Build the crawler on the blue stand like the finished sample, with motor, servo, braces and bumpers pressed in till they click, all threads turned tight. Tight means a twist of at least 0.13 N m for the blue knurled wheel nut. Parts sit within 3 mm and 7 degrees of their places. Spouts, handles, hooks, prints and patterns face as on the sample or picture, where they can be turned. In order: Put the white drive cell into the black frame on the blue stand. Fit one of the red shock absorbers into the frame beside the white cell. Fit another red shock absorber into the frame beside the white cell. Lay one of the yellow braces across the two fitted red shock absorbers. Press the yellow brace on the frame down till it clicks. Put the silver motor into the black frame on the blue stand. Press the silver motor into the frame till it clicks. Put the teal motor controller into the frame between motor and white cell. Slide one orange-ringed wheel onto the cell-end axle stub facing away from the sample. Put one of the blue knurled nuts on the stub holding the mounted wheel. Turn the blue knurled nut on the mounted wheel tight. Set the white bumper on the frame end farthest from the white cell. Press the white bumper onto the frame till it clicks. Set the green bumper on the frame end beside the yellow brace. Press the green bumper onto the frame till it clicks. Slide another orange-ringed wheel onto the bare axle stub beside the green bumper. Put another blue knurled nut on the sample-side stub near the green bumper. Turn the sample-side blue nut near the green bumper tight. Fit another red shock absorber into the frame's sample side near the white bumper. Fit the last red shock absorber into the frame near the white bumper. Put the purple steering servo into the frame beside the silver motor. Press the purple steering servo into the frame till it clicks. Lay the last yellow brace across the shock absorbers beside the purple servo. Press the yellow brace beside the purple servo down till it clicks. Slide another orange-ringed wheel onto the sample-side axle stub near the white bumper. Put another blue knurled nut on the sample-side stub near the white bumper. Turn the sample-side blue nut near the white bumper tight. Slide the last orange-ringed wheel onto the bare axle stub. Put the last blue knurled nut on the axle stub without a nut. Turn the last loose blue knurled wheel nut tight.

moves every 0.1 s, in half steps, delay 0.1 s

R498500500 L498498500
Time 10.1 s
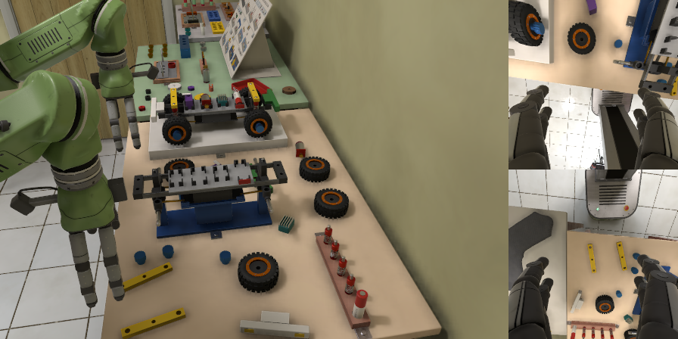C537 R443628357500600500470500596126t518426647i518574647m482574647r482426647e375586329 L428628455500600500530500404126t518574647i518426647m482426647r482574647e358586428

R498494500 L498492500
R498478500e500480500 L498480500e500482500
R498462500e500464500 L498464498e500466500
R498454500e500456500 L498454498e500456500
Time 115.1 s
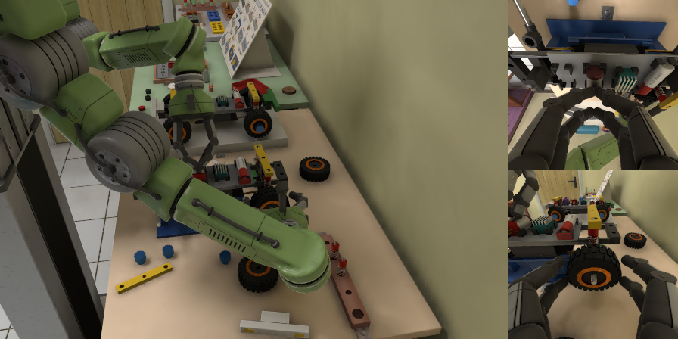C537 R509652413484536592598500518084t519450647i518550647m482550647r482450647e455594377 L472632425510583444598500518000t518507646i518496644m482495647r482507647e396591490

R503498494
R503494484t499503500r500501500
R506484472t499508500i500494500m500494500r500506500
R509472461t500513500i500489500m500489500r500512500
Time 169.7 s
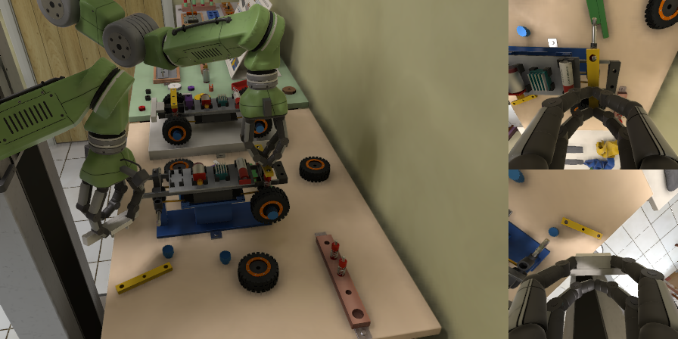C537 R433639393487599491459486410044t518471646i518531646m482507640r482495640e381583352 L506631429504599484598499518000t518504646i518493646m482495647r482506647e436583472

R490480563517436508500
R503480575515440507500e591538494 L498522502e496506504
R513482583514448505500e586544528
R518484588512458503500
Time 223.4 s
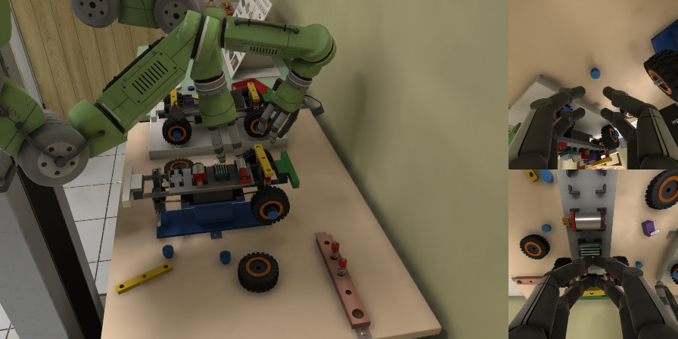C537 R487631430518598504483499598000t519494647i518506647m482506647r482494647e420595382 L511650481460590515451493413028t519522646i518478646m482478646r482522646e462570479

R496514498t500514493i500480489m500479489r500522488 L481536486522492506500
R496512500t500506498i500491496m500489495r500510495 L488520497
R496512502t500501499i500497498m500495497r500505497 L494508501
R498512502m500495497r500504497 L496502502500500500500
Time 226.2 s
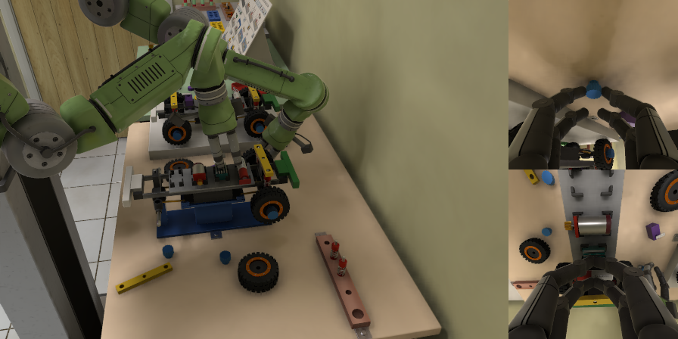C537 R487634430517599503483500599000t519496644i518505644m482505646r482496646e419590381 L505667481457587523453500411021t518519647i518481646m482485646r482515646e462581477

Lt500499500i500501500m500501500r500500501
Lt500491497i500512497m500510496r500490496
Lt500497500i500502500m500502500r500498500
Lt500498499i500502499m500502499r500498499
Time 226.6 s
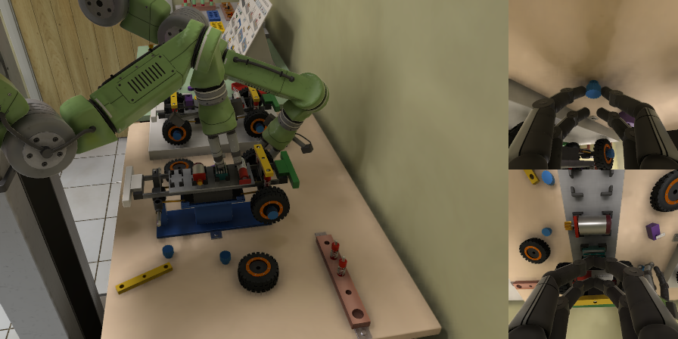C537 R487634430517599503483500598000t519496644i518505644m482505646r482496646e419590381 L505667481457587523453501411018t519517647i518483646m482491645r482510645e462581477

Lt500492497i500511496m500507497r500492497
Lt500485493i500520491m500517491r500482491
L500502502t500483492i500524489m500520489r500479489
L502502504t500483493m500517491r500483491
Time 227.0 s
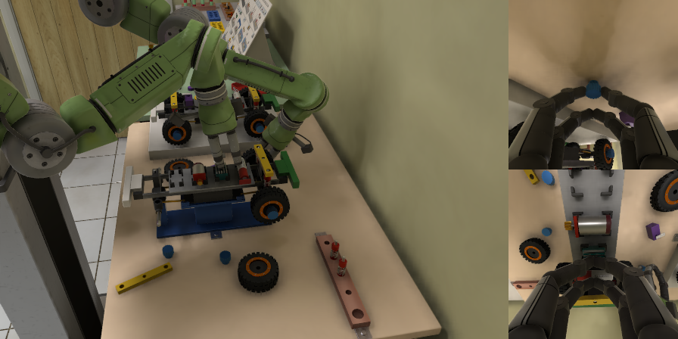C537 R487634430517599503483500599000t519496644i518505644m482505646r482496646e419590381 L505668481457587523453500411016t519516646i518483646m482495643r482505643e463581477

Lm500516492
hold
hold
L498488500
L498476498498500500500
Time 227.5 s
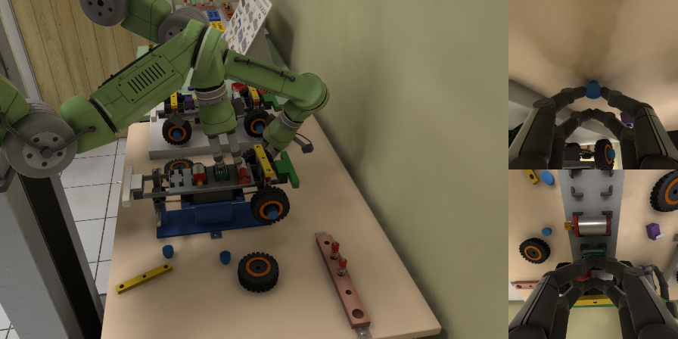C537 R487634430517599503483500598000t519497644i518505644m482505646r482496646e419590381 L506667482457587523454500411016t519516646i518483646m482495643r482505643e462581477

L496468496488504497500
L492466495475510492500
L490470495455518486500
L488476497440524479500
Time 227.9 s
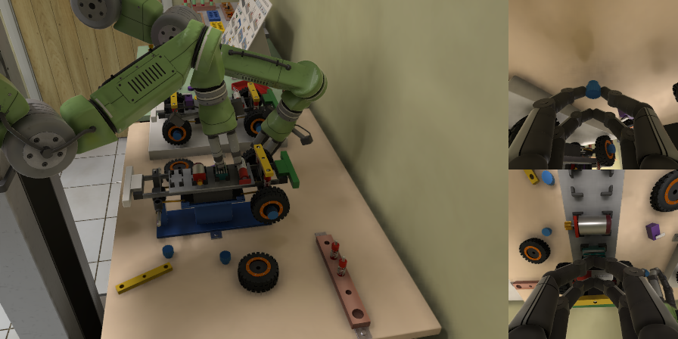C537 R487634430516599503483500598000t519497644i518505644m482505646r482496646e419590381 L505660480464593509447487416016t519516646i518483646m482495643r482505643e453582481

L486482495434528472500
L487486491435528468500
L487492489437528464500
L487496489437528460500
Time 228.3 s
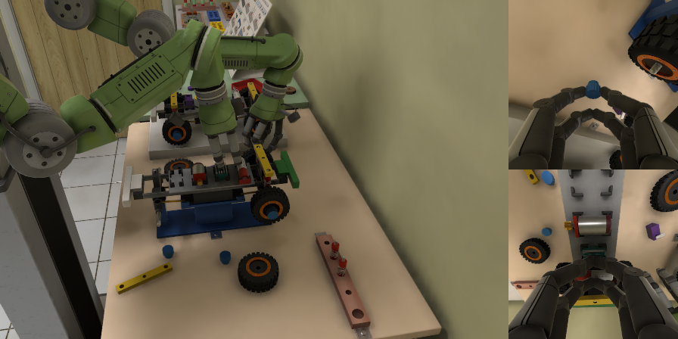C537 R487634430517599503483500599000t519496644i518505644m482505646r482496646e419590381 L503657478481595474429469437016t519516646i518483646m482495643r482505643e437587487

L485498487440528457500
L487498485440526453500
L489500483442524451500
L491502483446520449500
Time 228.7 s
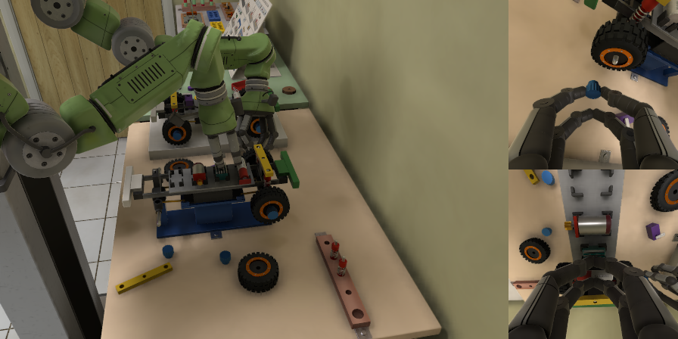C537 R487634430517599503483500599000t519496644i518505644m482505646r482496646e419590381 L501656474501577436409474467016t519516646i518483646m482495643r482505643e428593491

L496502482454514454500
L498500480465510461500
L500500482478506474500
L499502484489504487500
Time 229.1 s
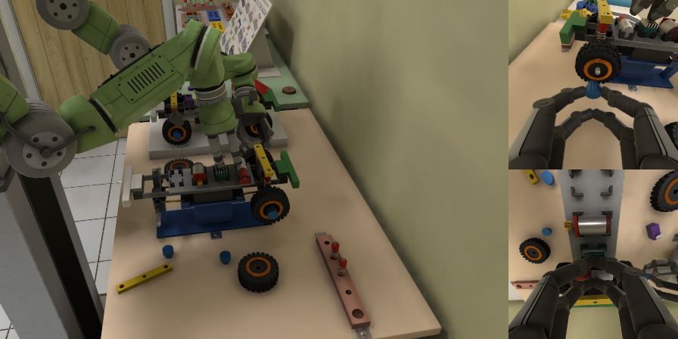C537 R487634430517599503483500598000t519496644i518505644m482505646r482496646e419590381 L500656469514552416402497481016t519516646i518483646m482495643r482505643e426596492

L501500490494502495500
hold
L500500498
hold
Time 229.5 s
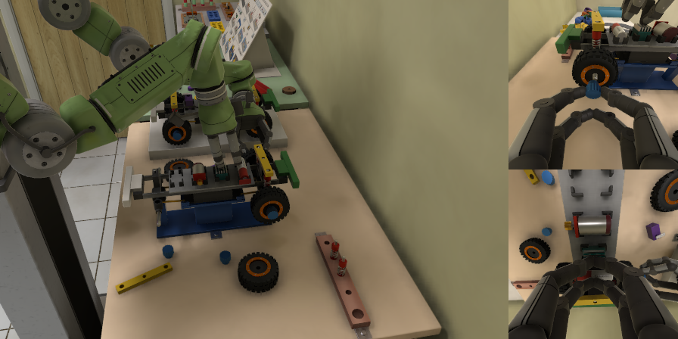C537 R487634430517599503483500598000t519496644i518505644m482505646r482496646e419590381 L500656468515548414402500482016t519516646i518483646m482495643r482505643e426597492

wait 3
L500500498
L499500494
L499500490
L499500488
L499500490
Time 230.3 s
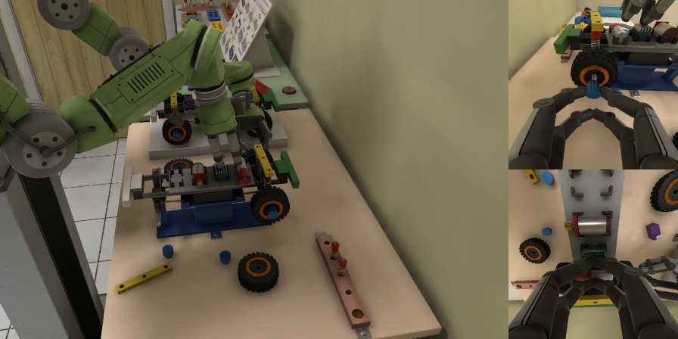C537 R487634430517599503483500598000t519496644i518505644m482505646r482496646e419590381 L500656466515548414402499482016t519516646i518483646m482495643r482505643e425597491

L501500492
L501500492
L501500494
L500500496
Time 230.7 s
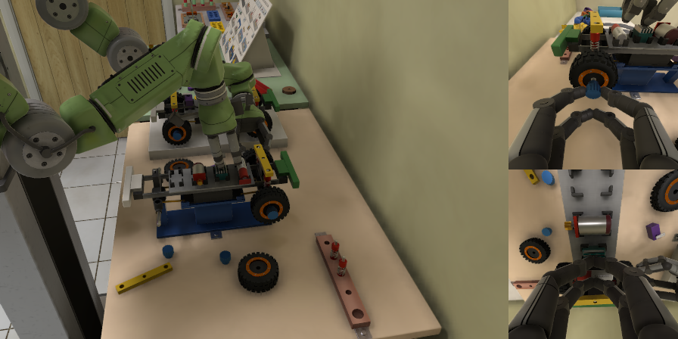C537 R487634430517599503483500598000t519496644i518505644m482505646r482496646e419590381 L500656464515548414402499482016t519516646i518483646m482495643r482505643e425597491

hold
hold
hold
L501500494t500485494i500522491m500515493r500485493
L503500490500500498500
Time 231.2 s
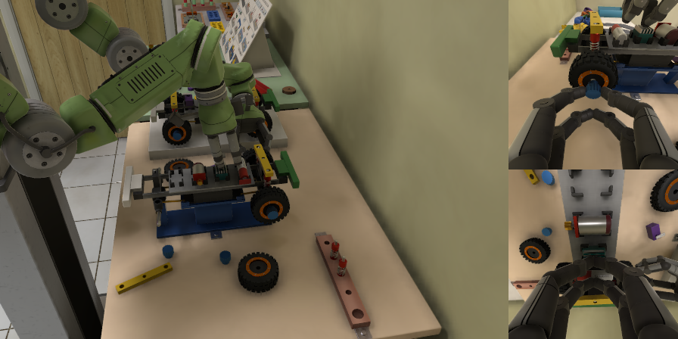C537 R487634430517599503483500598000t519496644i518505644m482505646r482496646e419590381 L500656464515548414402500482016t519516646i518483646m482495643r482505643e425597490

L501502492497496488500t500486495i500520492m500513494r500486494
L500504498492494475500r500487493
L504502498500502452500t500487494
L508500499514512431500t500487495i500520492
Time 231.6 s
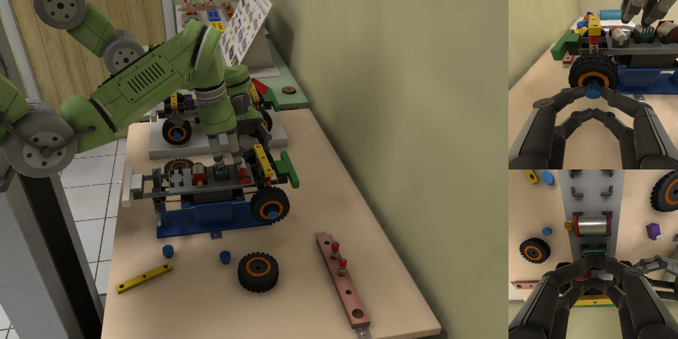C537 R487634430517599503483500598000t519496644i518505644m482505646r482496646e419590381 L501656463523543413403512480016t519515646i518483646m482495644r482506644e421599489

L508496499525518418500t500488495i500519493m500512494r500488494
L508494501530520410500
L506492501532518414500
L504492498530516428500t500490496i500514495m500509496r500491496
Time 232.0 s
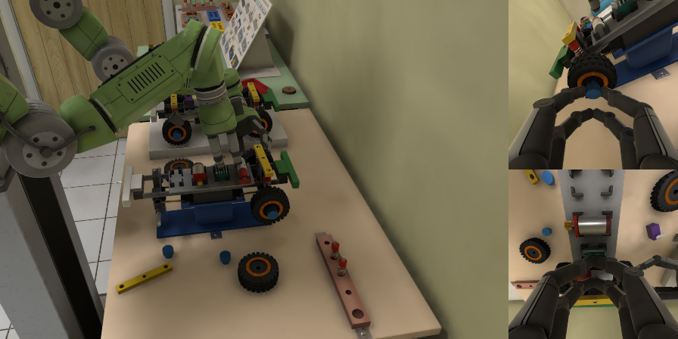C537 R487634430517599503483500598000t519496644i518505644m482505646r482496646e419590381 L503654464537540416426567499016t519516646i518483646m482495644r482506644e413602486

L502496500517508461500t500496499i500505499m500503499r500497499
L500502502502502496500t500500499i500499500m500499500r500501500
L498506502487494531500t500501500i500499500m500499500r500501500
L496508500479488554500t500502500i500499500m500498500r500502500
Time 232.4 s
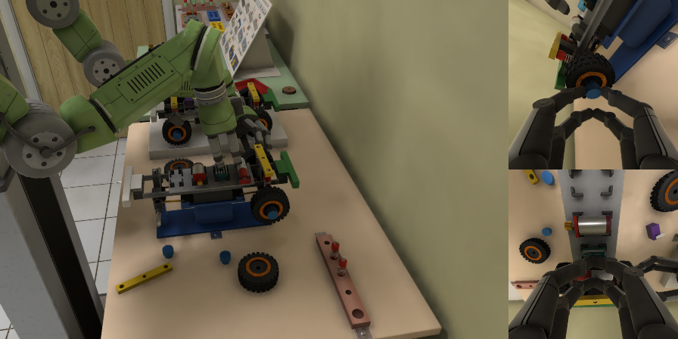C537 R487634430517599503483500599000t519496644i518505644m482505646r482496646e419590381 L503654464542539418441580508019t519517647i518482646m482493644r482507644e413602486

L494508497473484574500t500502500i500498500m500498500r500502500
L492508497470482586500t500504500i500497500m500496500r500503500
L490506497472480590500t500502500i500497500m500497500
L490504497474478592500i500498500m500494501r500506501
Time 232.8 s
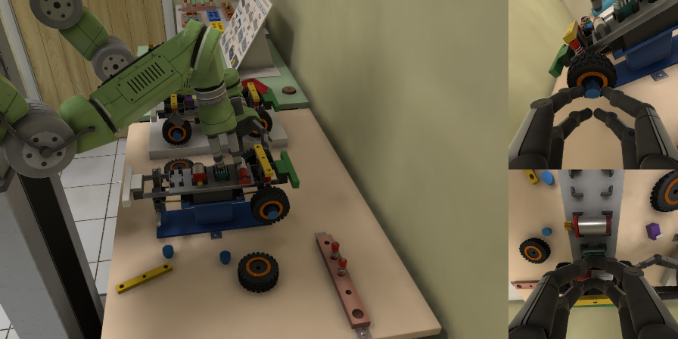C537 R487634430517599503483500599000t519496644i518505644m482505646r482496646e419590381 L502656464529542414408536486025t519520647i518479646m482491644r482509644e419599489

Re494504495 L490500497478476594500i500501500m500492501r500508501e531492513
L490498499482476593500t499497500i500502500m500497502r500503502
L492496499487480583500t499495500i500504501
L492496497492484570500t500495500i500504500
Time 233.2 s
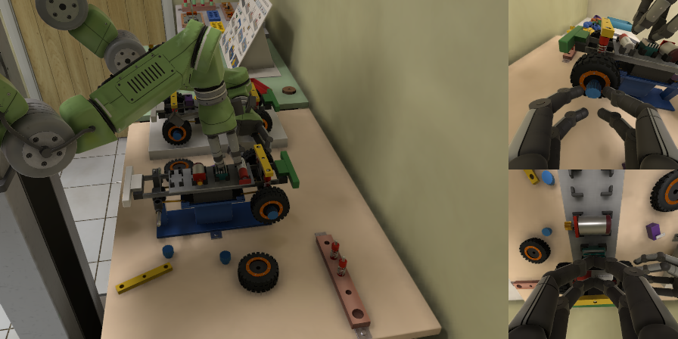C537 R487634430517599503483500599000t519496644i518505644m482505646r482496646e419590381 L499656463515543411410469470024t519519647i518479646m482484646r482515646e426597491

L496496498496488548500t500500499i500505500
L498496500498492528500t500498499i500502499
L502498500500498504500t500493498i500507498m500506498r500493498
L502502500502504482500t500488496i500513495m500513495r500486494
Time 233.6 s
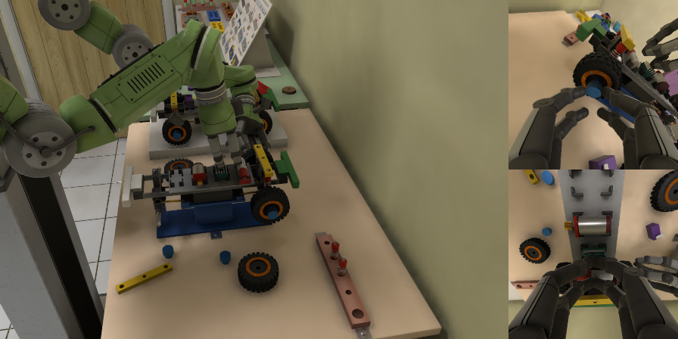C537 R487634430517599503483500599000t519496644i518505644m482505646r482496646e419590381 L498655463508544411426443465020t518519647i518482647m482486646r482514647e428595492

L504504500504512456500t500487495i500514494m500514494r500486493
L508506501508516434500t500487495i500516494m500511495r500489495
L512504501513520421500t500487494i500518492m500510495r500490495
L512502501516520415500t500486494i500519492m500511495r500490495
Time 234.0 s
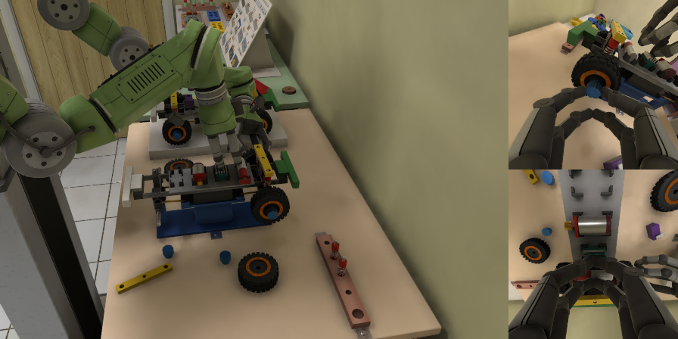C537 R487634430517599503483500599000t519496644i518505644m482505646r482496646e419590381 L499656463516543411408474471017t518516646i518483646m482494643r482505643e424598490

L512498501520520411500
L510496501524522410500i500518493
L508494501526522412500
L506492501528520414500
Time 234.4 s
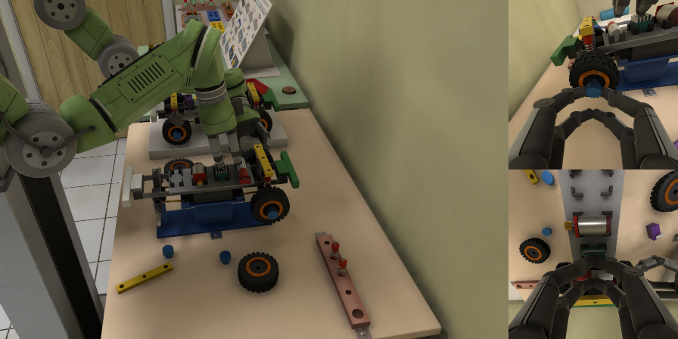C537 R487634430517599503483500598000t519496644i518505644m482505646r482496646e419590381 L502656464530542414409539487016t518516646i518484645m482494643r482505643e417601488

L504490500529518420500
L502492498528516432500t500489496i500513496m500508497r500492497
Lt500496499i500504499m500503499r500497499
L496500498502502498500t500500499i500499501m500499500r500501500
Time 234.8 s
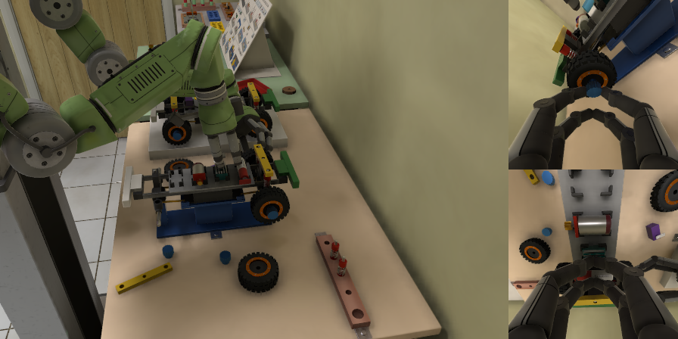C537 R487634430517599503483500598000t519496644i518505644m482505646r482496646e419590381 L504654464542539418441581508016t518517647i518485645m482494643r482506643e412603485

L494506497487496531500t500501500i500498501r500501500
L492508495479490554500t500501499i500498500m500498499r500502499
L492508495474484572500t500502500i500498500m500498500r500502500
L490508495471482584500t500503500i500498499m500497500r500503500
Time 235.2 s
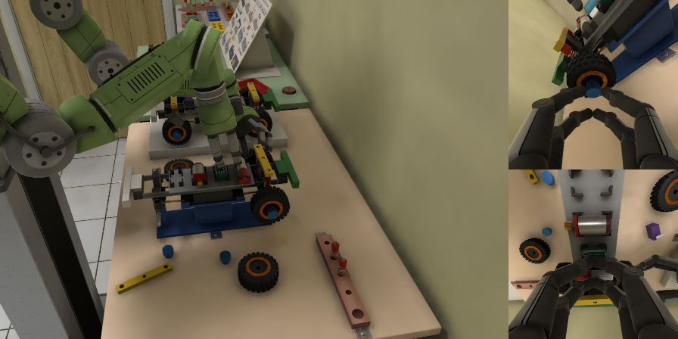C537 R487634430517599503483500598000t519496644i518505644m482505646r482496646e419590381 L503655464536541416422563497021t518519647i518481646m482492643r482507643e415602487

L490506497472480590500t500501500i500498499
L492504499476478592500
L490500499480478593500i500499500m500494501r500506501
L490498499482478589500t500497500i500500501m500496503r500504503
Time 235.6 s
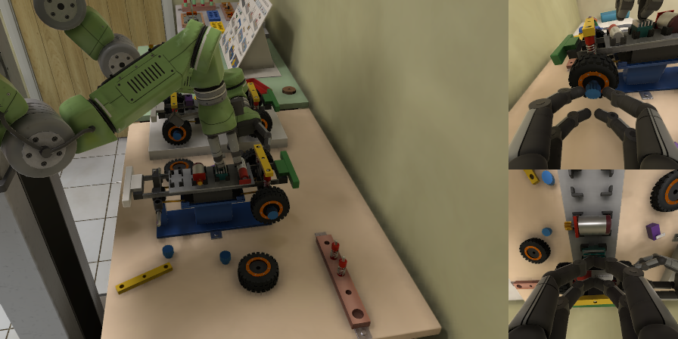C537 R487634430517599503483500599000t519496644i518505644m482505646r482496646e419590381 L500656463520543412404491474025t518520647i518479645m482489644r482511644e423599490

L490496497487480581500t500495500i500502502m500497503
L492496497492484568500i500502501
L496496500496488548500t500501500i500504501
L500496500498494526500t500501500i500505500
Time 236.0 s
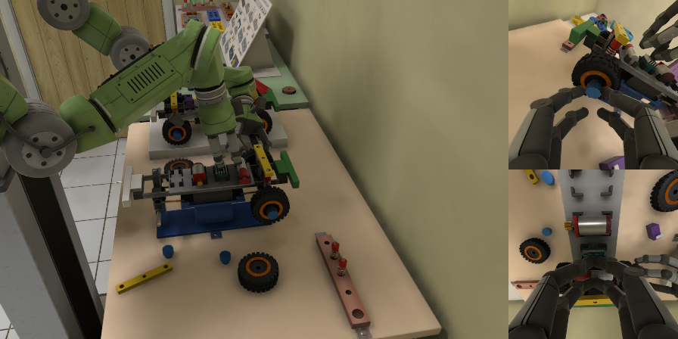C537 R487634430517599503483500599000t519496644i518505644m482505646r482496646e419590381 L498655463509544411421448466021t518518647i518480647m482485647r482514646e428595492

L502498498500500502500i500505500
L502502498502504482500t500494498i500504498m500505498r500495498
L504504500506510458500t500490497i500509496m500511496r500490496
L508504501508516434500t500489497i500510496m500511496r500489496
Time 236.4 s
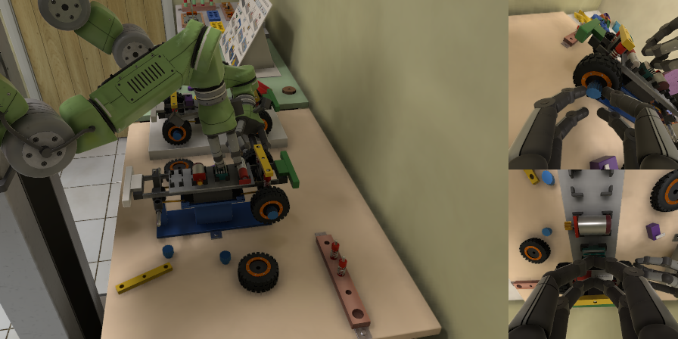C537 R487634430517599503483500598000t519496644i518505644m482505646r482496646e419590381 L498655463510544411420450467019t518518647i518483647m482488646r482512646e427596491

L510504501513520421500t500490497i500511496m500509497
L512502501516520415500t500490496i500513495m500507497r500493497
L512500501520522411500t500489495i500515494m500508496r500492496
L510496501522522412500t500487495i500517493m500510495r500490495
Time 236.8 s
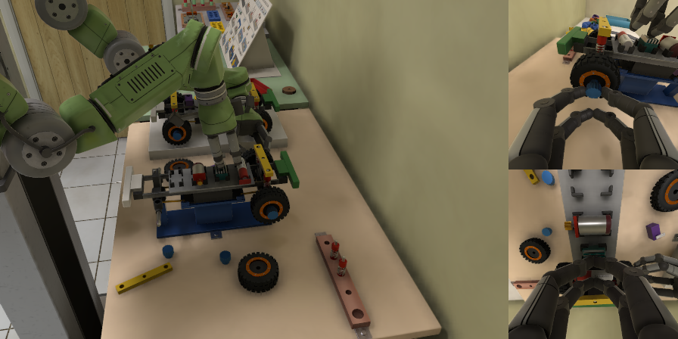C537 R487634430517599503483500598000t519496644i518505644m482505646r482496646e419590381 L501656463523543413403506478017t518517647i518483646m482494644r482506644e421600489

L508494501526520412500i500517493m500511495r500490495
L508492501530520412500t500486494i500518493m500511494r500489495
L504492500531518420500
L502492500528516432500i500516494
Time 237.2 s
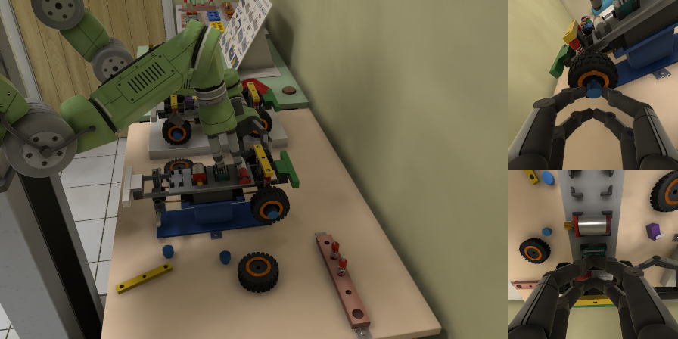C537 R487634430517599503483500598000t519496644i518505644m482505646r482496646e419590381 L503655464537541417425566499016t518517647i518485645m482495643r482506643e413602486

L498496500518510459500
L496500498507506485500
hold
L496502498
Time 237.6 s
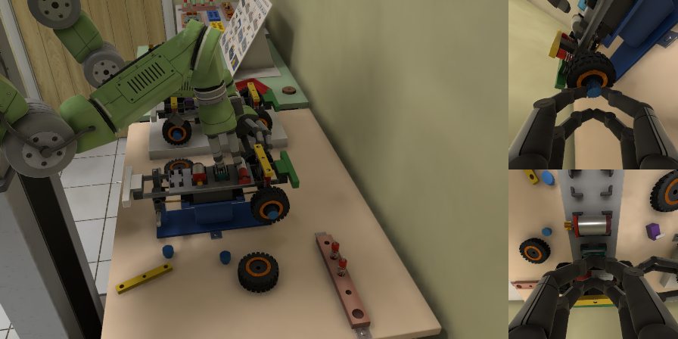C537 R487634430517599503483500598000t519496644i518505644m482505646r482496646e419590381 L504653464543539418445583510016t518517647i518485645m482495643r482506643e411603485

L496502498500500502500t500489495i500512496m500508496r500492496
L496502500497500506500t500496499i500504499m500503499r500497499
L494504501495498516500t500501500i500499500m500499500r500501500
L494506499487494535500t500501500i500499500m500499500
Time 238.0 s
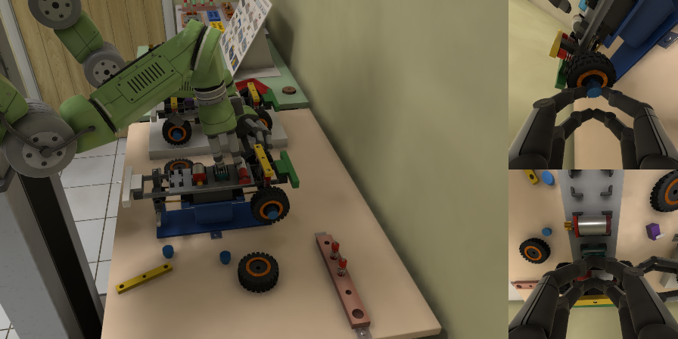C537 R487634430517599503483500598000t519496644i518505644m482505646r482496646e419590381 L504654464542539418441580508018t518518647i518483645m482494644r482507644e412603485

L494508497479490554500t500502500i500499500m500498500r500502500
L492508497474486572500t500502500i500499500m500498500r500502500
L492508497471482584500t500504500i500497500m500497500r500504500
L490506497472480590500t500502500m500497500
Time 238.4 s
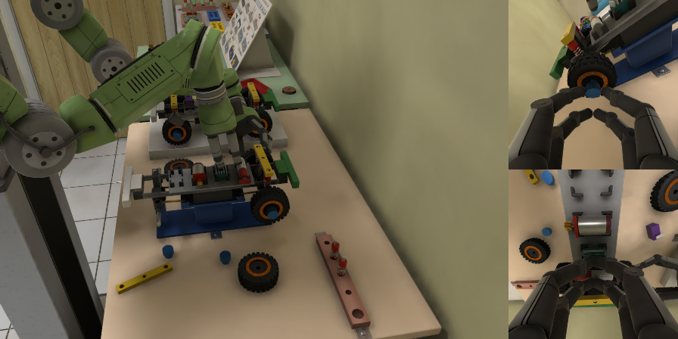C537 R487634430517599503483500599000t519496644i518505644m482505646r482496646e419590381 L501656464529542414407534485025t518521647i518480646m482491644r482510644e417601488

L490502497476478590500
L490500497480478593500m500493501r500507501
L490498497482478591500t500495499i500500501m500496503r500503503
L492496499487480581500t500493499i500502501
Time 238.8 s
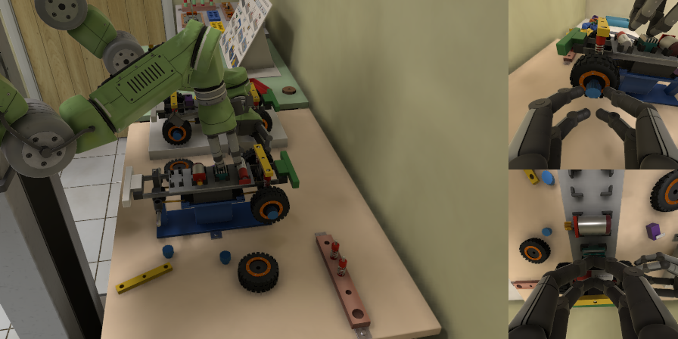C537 R487634430517599503483500599000t519496644i518505644m482505646r482496646e419590381 L499656463516543411407476471026t518521647i518479646m482486645r482515645e424598491

L492496499492484568500i500503501
L496496500496488548500t500499500i500504501
L500496500498494526500i500505500
L502498498500500504500t500498500i500501500m500501500r500499500
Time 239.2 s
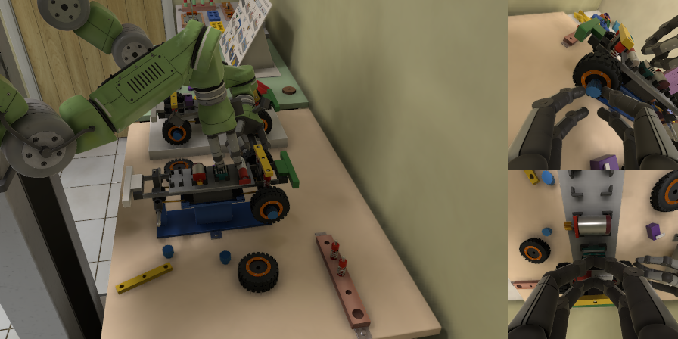C537 R487634430517599503483500599000t519496644i518505644m482505646r482496646e419590381 L498655463508544411425443465021t518519647i518482647m482485647r482514647e428595492

L504502498502504482500t500492497i500508497m500509497r500492497
L506504501504510456500t500487495i500514494m500515494r500485494
L508504501508516434500t500487495m500514494r500486494
L510502501513520421500t500487495i500516494m500511495r500489495
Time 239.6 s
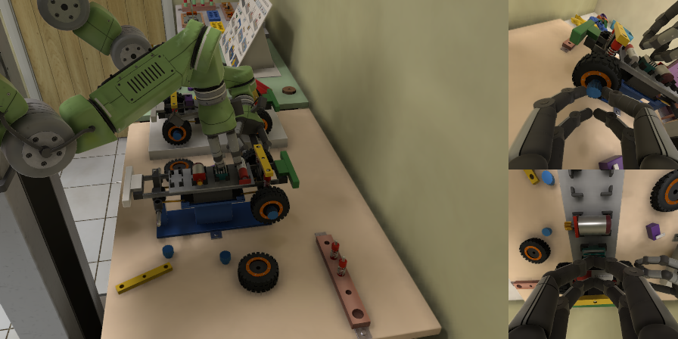C537 R487634430517599503483500599000t519496644i518505644m482505646r482496646e419590381 L499656463514543411410468470017t518517647i518483646m482494644r482506644e425597491

L512502501516520415500t500486495i500518493m500511495r500490495
L512500501520520411500t500486494i500519492m500511494r500489494
L510496501522520412500i500518492
L508494501526520412500t500487495i500515494m500508496r500492496
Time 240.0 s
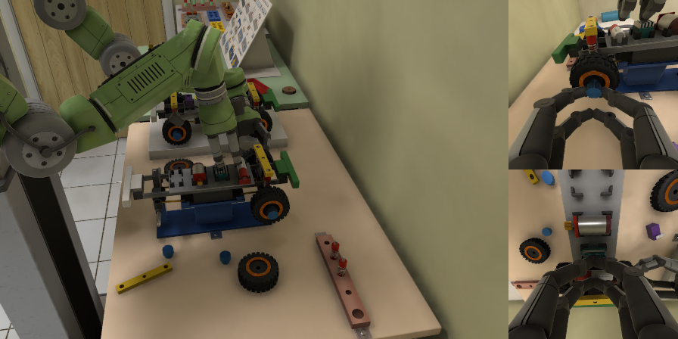C537 R487634430517599503483500598000t519496644i518505644m482505646r482496646e419590381 L502656464528542414406531484016t518517647i518484646m482495643r482506643e419601488

L508492501530520414500t500488495i500512495m500506497r500493497
L506492501531520420500t500487494i500515495m500509496r500491496
L502492500528516432500t500489496i500512496m500508497r500493497
Lt500496499i500504499m500503499r500497499
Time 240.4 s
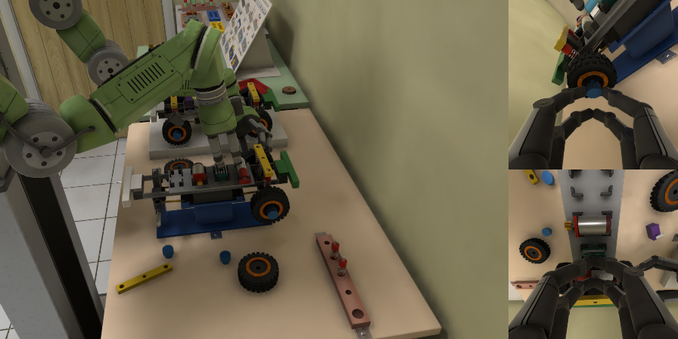C537 R487634430517599503483500598000t519496644i518505644m482505646r482496646e419590381 L504653464542539418441581508017t519517647i518484645m482494644r482506643e412603485

L498502500500502498500t500501500i500499500m500499500r500501500
L496506500487496531500r500501500
L494508497479490554500t500502500i500499500m500498500r500502500
L494508497474484572500t500503500i500499500m500498500r500502500
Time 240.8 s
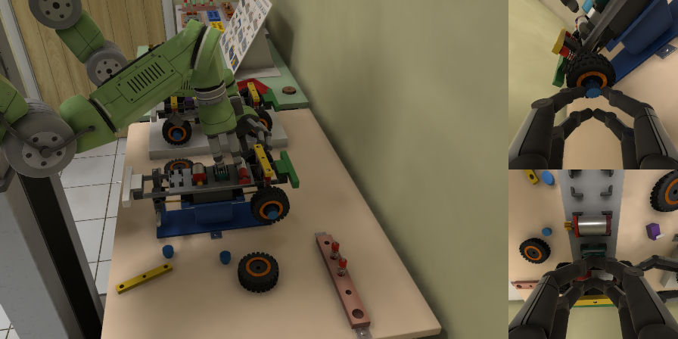C537 R487634430517599503483500599000t519496644i518505644m482505646r482496646e419590381 L503654464537540416426568500021t519518647i518481646m482492644r482508644e414602486

L492508497471480584500t500504500i500497500m500496500r500504500
L490506497472480590500t500502500i500497500
L490502497476480590500
L492500497480478591500m500497500r500503500
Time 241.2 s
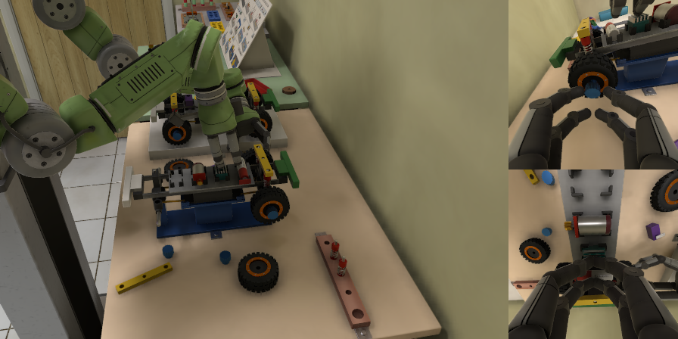C537 R487634430517599503483500599000t519496644i518505644m482505646r482496646e419590381 L500656463523542413403509479027t519522647i518479646m482489644r482511644e421599489

L490498497482478591500t500495499i500501501m500497503r500503503
L492496499487480581500t500493499i500503501
L492496499492484568500
L496496500496488548500t500499499i500505500
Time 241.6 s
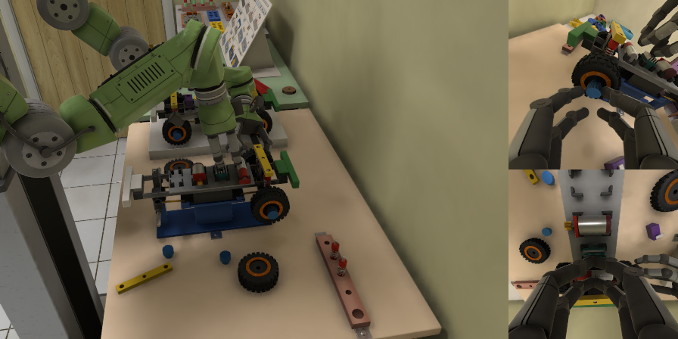C537 R487634430517599503483500599000t519496644i518505644m482505646r482496646e419590381 L498655463510544411419452467021t519518647i518480647m482486647r482514647e427596492

L500496500498494526500i500505500
L502498498500500502500t500496499i500503499m500504499r500497499
L502502498502504482500t500490497i500509496m500511496r500489496
L504504500506510458500t500485495i500516493m500518492r500482492
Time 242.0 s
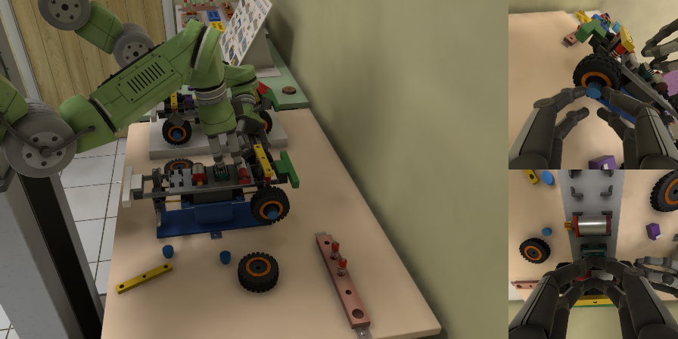C537 R487634430517599503483500598000t519496644i518505644m482505646r482496646e419590381 L498655463509544411422447466019t518517647i518482647m482489646r482511646e428595492

L508504501508516434500t500484494i500519492m500518492r500482492
L510504501513520421500i500519492
L512502501516520415500m500512494
L512500501520520411500i500518493r500489495
